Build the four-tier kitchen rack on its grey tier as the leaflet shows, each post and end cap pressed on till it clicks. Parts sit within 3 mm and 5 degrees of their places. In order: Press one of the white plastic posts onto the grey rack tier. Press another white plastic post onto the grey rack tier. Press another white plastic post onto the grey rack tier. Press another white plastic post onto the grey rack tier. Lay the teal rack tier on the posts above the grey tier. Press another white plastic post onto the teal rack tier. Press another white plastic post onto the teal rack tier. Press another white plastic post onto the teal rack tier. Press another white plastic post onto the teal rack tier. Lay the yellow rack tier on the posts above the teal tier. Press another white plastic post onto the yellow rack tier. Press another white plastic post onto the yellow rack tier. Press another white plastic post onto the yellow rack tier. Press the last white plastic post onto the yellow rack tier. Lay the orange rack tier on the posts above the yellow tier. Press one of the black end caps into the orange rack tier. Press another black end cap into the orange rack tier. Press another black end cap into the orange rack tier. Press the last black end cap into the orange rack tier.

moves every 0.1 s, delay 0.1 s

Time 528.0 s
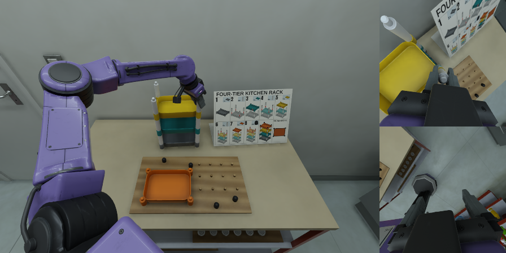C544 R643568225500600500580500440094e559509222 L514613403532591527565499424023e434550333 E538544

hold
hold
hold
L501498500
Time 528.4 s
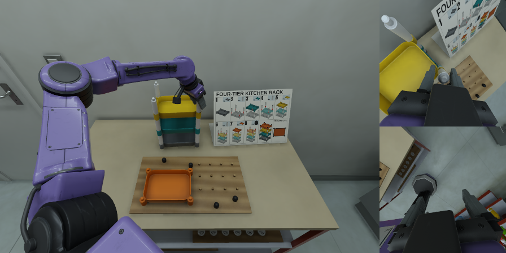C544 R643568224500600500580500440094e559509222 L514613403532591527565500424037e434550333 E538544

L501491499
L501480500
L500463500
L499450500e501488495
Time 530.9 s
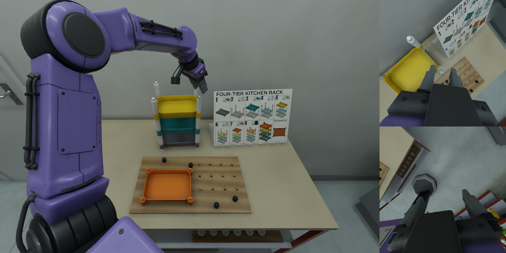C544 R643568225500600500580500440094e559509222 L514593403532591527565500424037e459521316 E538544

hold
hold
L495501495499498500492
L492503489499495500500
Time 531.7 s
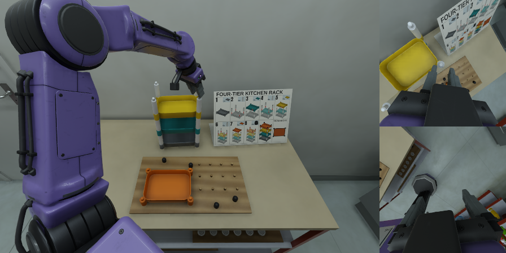C544 R643568225500600500580500440094e559509222 L510598397528591529577496437029e460516311 E538544

L486522481494476500500
L487522481494477500500
L488521482495477500500
L488521483495477499500
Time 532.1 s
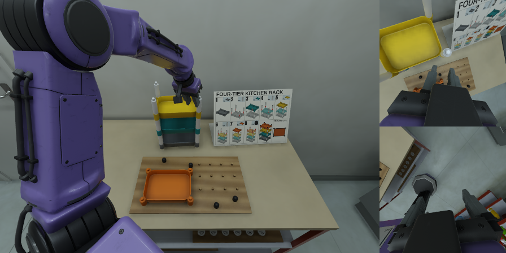C544 R643568225500600500580500440094e559509222 L505605390521593529591492460029e466514305 E538544

L489520483494476499500
L489520484494476499500
L489519484494477499500
L489520484494477500500
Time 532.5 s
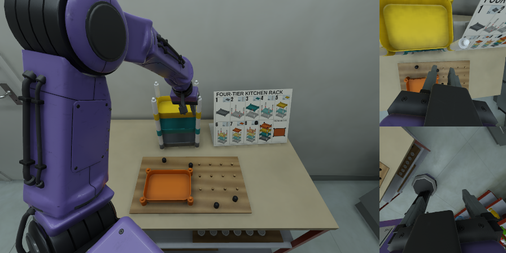C544 R643568225500600500580500440094e559509222 L501612385514595528599489488029e472513302 E538544

L490519484494477500500
L490519485495477500500
L490519485495477499500
L490519485495477499500e520505496
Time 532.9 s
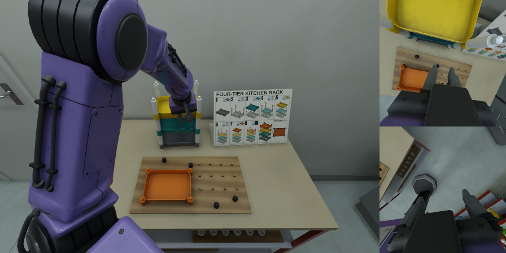C544 R643568225500600500580500440094e559509222 L498618379507597525598488516029e479514301 E538544

L490519484494477499500
L490519485494477499500
L491520484494477499500
L491519485495476499500
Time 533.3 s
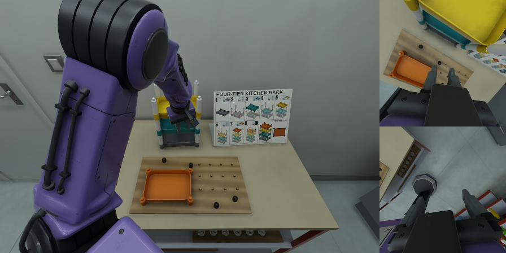C544 R643568225500600500580500440094e559509222 L494626373502598519588489545029e485516300 E538544

L491520485495476499500
L491520486494477499500
L492521486494477499500
L492521486494477500500
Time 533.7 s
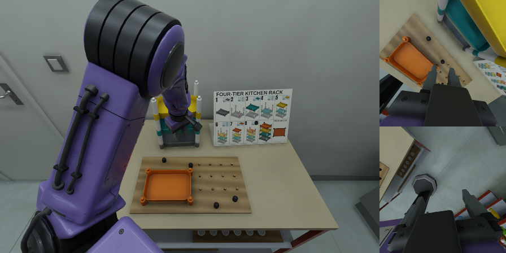C544 R643568225500600500580500440094e559509222 L492632369499599514575492566029e489519302 E538544

L492522486494477500500
L492522486495477500500
L492523486495477499500
L493524487495477499500
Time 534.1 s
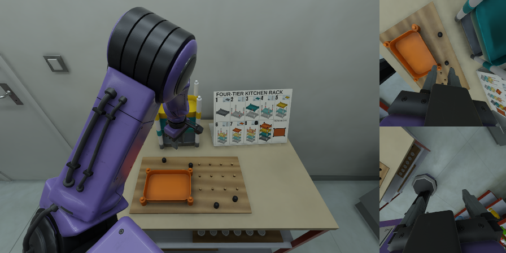C544 R643568225500600500580500440094e559509222 L489640364497600507554496584029e492523304 E538544

L493525488494477499500
L494527488494477499500
L494528489495476499500
L495529489495476499500
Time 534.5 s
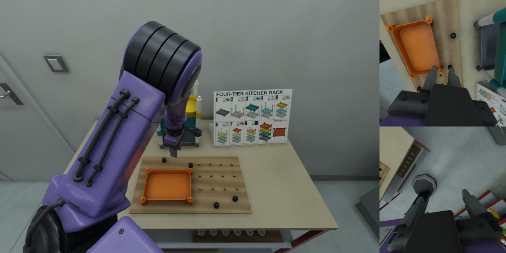C544 R643568224500600500580500440094e559509222 L487650360497600498525502597029e494528309 E538544

L496531490495477499500
L496532491495478499500
L498531494496483499500
L498527496497488499500
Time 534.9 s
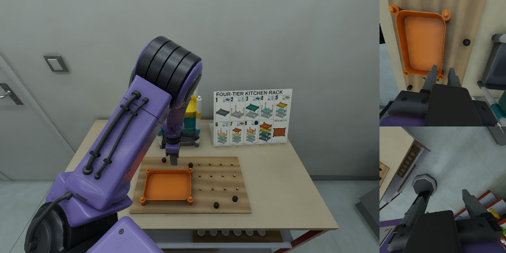C544 R643568225500600500580500440094e559509222 L486659357499600493503507600029e494534316 E538544

L499518498
hold
hold
hold
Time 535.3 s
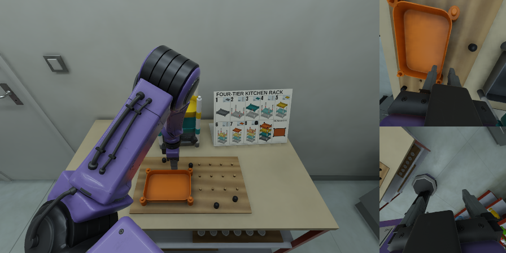C544 R643568225500600500580500440094e559509222 L486664357500600491498509600029e494537319 E538544

hold
hold
L500508500500500500494
L501518499
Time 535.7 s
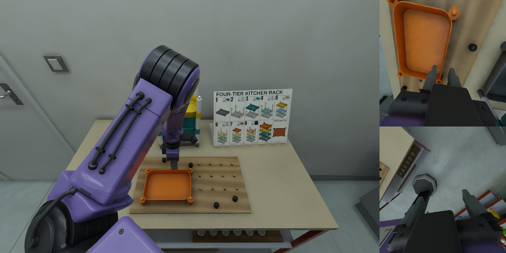C544 R643568225500600500580500440094e559509222 L486664357500600491498509600023e494537319 E538544

L501530498
L501536497e503526515
L500534498
L500526498
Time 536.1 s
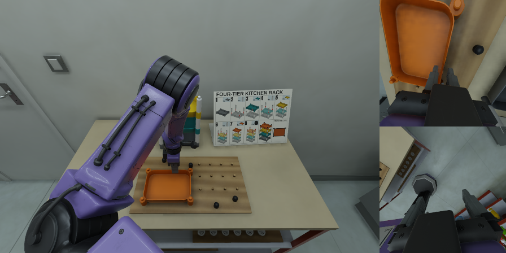C544 R643568224500600500580500440094e559509222 L486675356500600491498509600023e495545324 E538544

L500514499
L500506499
hold
L500500500501500500476
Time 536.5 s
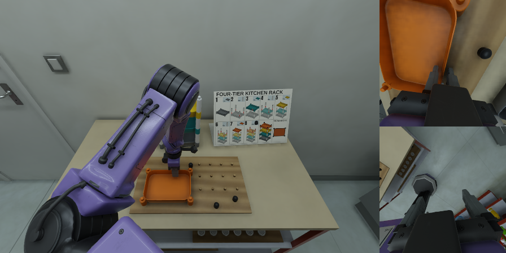C544 R643568225500600500580500440094e559509222 L486679356500600491498509600023e494548326 E538544

hold
hold
hold
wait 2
L500494500
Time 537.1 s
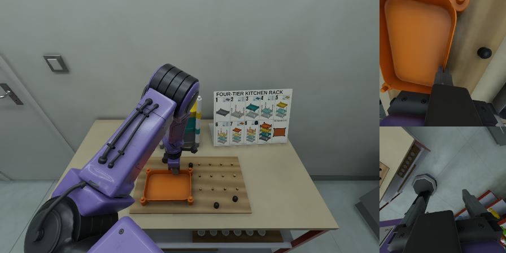C544 R643568225500600500580500440094e559509222 L486679356500600492498508600002e494548325 E538544

L500487500500501500500
L500474500500503500500
L500463499499507501500
L500453499499513501500
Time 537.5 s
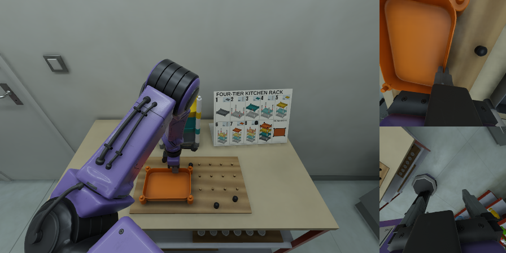C544 R643568224500600500580500440094e559509222 L486672356500600492501508600002e494542322 E538544

L499449499499519501500
L499449499500523500500
L499450500500524500500
L499453500499524500500
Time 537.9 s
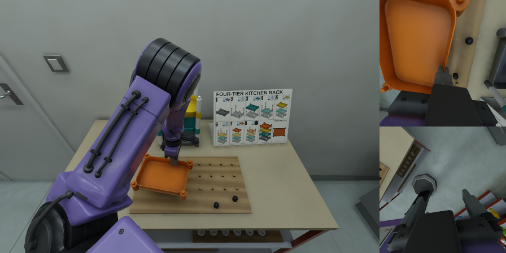C544 R643568225500600500580500440094e559509222 L486655356498600493525508597002e494530313 E538544

L499454500499524500500
L500456500499524500500
L500457500500524500500
L500458500500524501500
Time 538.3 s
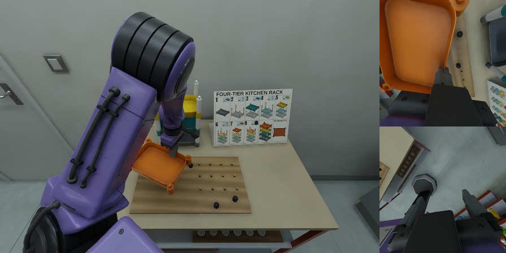C544 R643568225500600500580500440094e559509222 L486639356496600493551508586002e491522304 E538544

L500459501500524501500
L500460501499524501500
L499461501499524500500e489485479
L499461501499524500500
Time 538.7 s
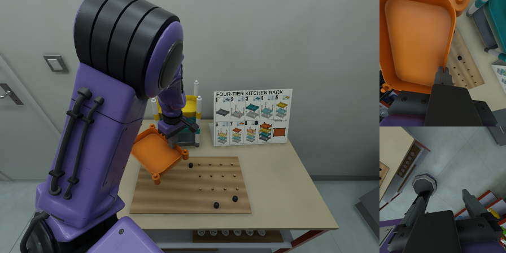C544 R643568225500600500580500440094e559509222 L486626356494600495573508567002e487515296 E538544

L499462501500524500500
L500462502500524500500
L500463503500524500500
L500463504499524500500
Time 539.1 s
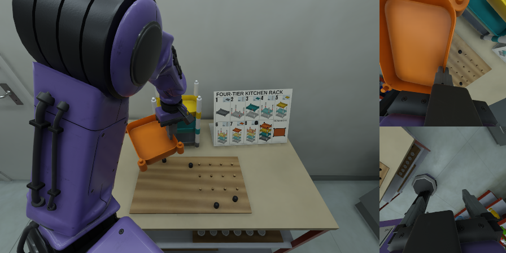C544 R643568225500600500580500440094e559509222 L485611357493600497591508541002e482511289 E538544

L500464506499524501500
L501464508500524501500
L501464510500524500500
L501465512500524500500
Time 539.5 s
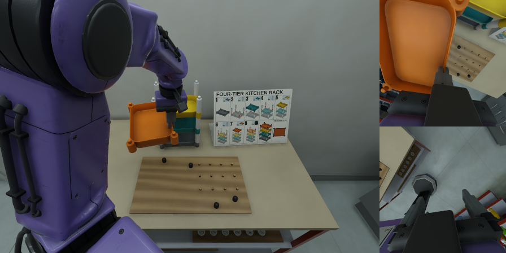C544 R643568224500600500580500440094e559509222 L486599359492600499599508513002e476508286 E538544

L501466514500524500500
L500468517500524500500
L501469519500524500500
L501470521500524500500
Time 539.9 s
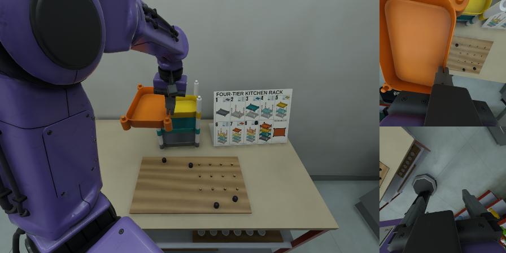C544 R643568225500600500580500440094e559509222 L486589364492600501599508488002e470507287 E538544

L501471523500524501500
L501472525500524501500
L501474527500524500500
L501476529501524500500
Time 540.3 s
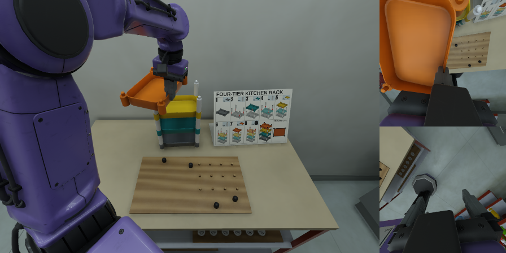C544 R643568225500600500580500440094e559509222 L486579374492600503590508457002e465508293 E538544

L501478531501524500500
L500480533501523500500
L501481535500523500500
L500483536500524500500
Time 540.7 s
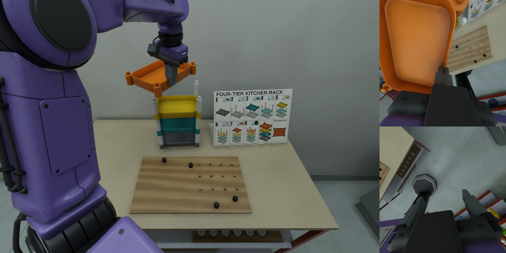C544 R643568225500600500580500440094e559509222 L486572385494600505575508434002e462511302 E538544

L499486538501524500500
L498490540501524500500
L497495541501524500500
L494504540501524500500
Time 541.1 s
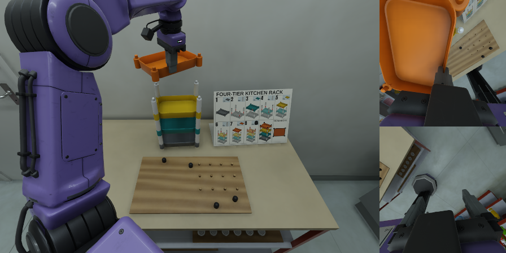C544 R643568225500600500580500440094e559509222 L486568397495600506556508417002e462519314 E538544

L491514538501524500500
L488526530501524500500
L487536522501524500500
L488545511501524500500
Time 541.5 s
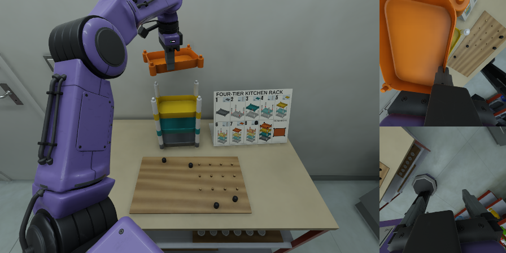C544 R643568224500600500580500440094e559509222 L482576408497600507530508405002e460527323 E538544

L491548504501523500500
L495543499501517500500
L498534499501510500500
L500520499
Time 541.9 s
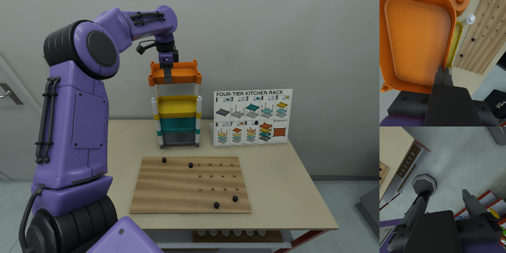C544 R643568224500600500580500440094e559509222 L480590409499600508509508401002e456529324 E538544

hold
L500502499
hold
hold
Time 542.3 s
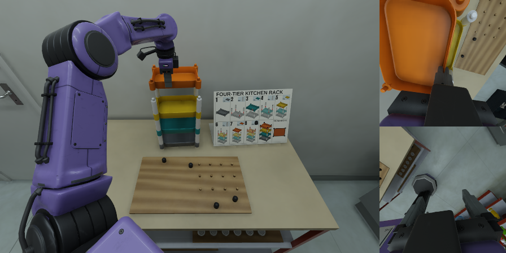C544 R643568224500600500580500440094e559509222 L479593409499600508508508401002e455529324 E538544

hold
hold
L501500493
L502501485
L503503476501501499500
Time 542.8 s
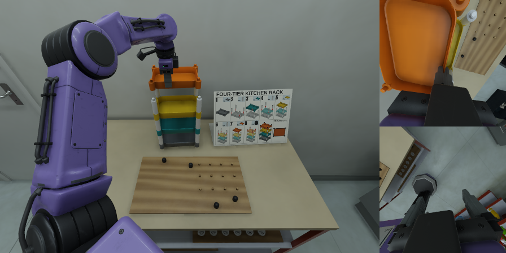C544 R643568224500600500580500440094e559509222 L479593408499600508508508401002e455527323 E538544

L503505473
L502508478
L501511488
L500513496
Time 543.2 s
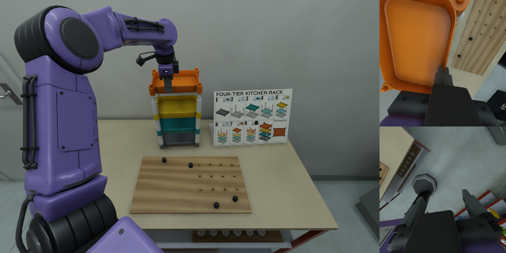C544 R643568225500600500580500440094e559509222 L481595400500600509507509401002e452523318 E538544

L500514500
L500513501
L500511501
L500507500
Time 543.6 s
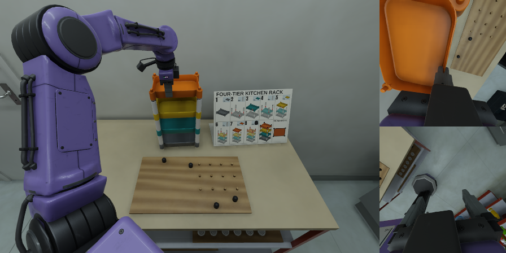C544 R643568224500600500580500440094e559509222 L480600400500600509507509401002e452523319 E538544

hold
hold
hold
L500502500499500499522
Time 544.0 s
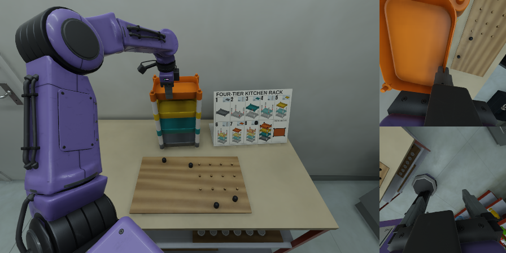C544 R643568225500600500580500440094e559509222 L480601400499600509507509401002e452524320 E538544

hold
hold
hold
L500498500
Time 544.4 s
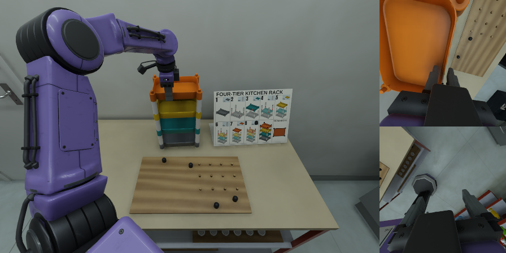C544 R643568224500600500580500440094e559509222 L481602400500600508507508401024e452524320 E538544

L500490500
L500480500
L502461498500498500500
L505450493500497500514
